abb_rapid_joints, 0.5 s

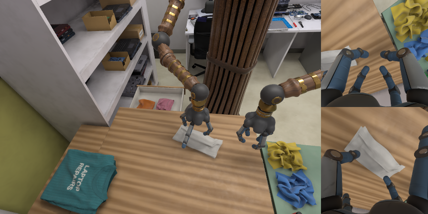R joints -4 52 -85 73 50 -82 -26, 566 222 889, 4 1 -100, -24 97 0, 105, tips 0 -68 179, 146 0 157, 0 56 179, -146 0 158. L joints 90 78 -128 120 49 -63 6, 446 478 927, 12 7 -99, -76 64 -5, 55, tips 0 37 179, 37 0 179, 0 -37 179, -37 0 179. Torso joints 544. Base. Camera 1010 542 1699, -38 -55 -74, -74 66 -11
T_ROB_R: MoveAbsJ [-4.0,52.0,-85.3,72.8,50.0,-81.5,-25.9], vmax, fine, tool0;
T_ROB_R: g_MoveTo 105.1;
T_ROB_R: Set_thumb [0.0,-68.5,179.3];
T_ROB_R: Set_index [146.2,0.1,157.5];
T_ROB_R: Set_middle [0.1,56.2,179.4];
T_ROB_R: Set_ring [-145.6,-0.1,158.0];
T_ROB_L: MoveAbsJ [90.1,77.9,-128.5,120.4,48.6,-63.1,5.9], vmax, fine, tool0;
T_ROB_L: g_MoveTo 54.9;
T_ROB_L: Set_thumb [0.0,37.3,178.6];
T_ROB_L: Set_index [36.8,0.2,178.8];
T_ROB_L: Set_middle [-0.1,-37.2,178.8];
T_ROB_L: Set_ring [-36.9,-0.1,179.1];
Set_torso [543.9];
Set_base [0.0,0.0,0.0];

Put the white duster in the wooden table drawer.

T_ROB_R: MoveAbsJ [-6.5,52.4,-85.3,68.5,51.7,-79.4,-27.9], vmax, fine, tool0;
T_ROB_R: g_MoveTo 64.6;
T_ROB_R: Set_thumb [0.0,-43.9,178.3];
T_ROB_R: Set_index [146.1,0.1,157.6];
T_ROB_R: Set_middle [0.1,37.4,178.5];
T_ROB_R: Set_ring [-146.1,-0.1,157.9];
T_ROB_L: g_MoveTo 55.0;
T_ROB_L: Set_index [36.7,0.1,178.8];
T_ROB_L: Set_middle [-0.2,-37.2,178.8];
T_ROB_L: Set_ring [-36.8,-0.1,179.2];
